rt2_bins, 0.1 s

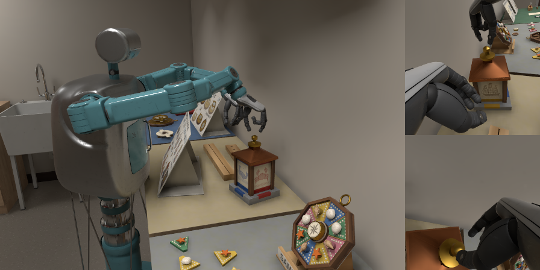R 594 41 279, -1 0 -100, 98 -22 -1, 16, tips 15 25 124, 15 69 125, 7 43 74. L 486 223 252, -25 -43 -87, -87 50 0, 15, tips 15 -32 124, 21 -62 125, 4 -62 125. Base. Camera 566 -1136 648, -14 94 -32, 99 14 -4

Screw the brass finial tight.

0 128 128 128 128 128 128 166 128 121 128 128 137 129 127 134 141 128 128 128 128 128 128 215 128 128 128 128 128 128 128 128 128 128 128 128
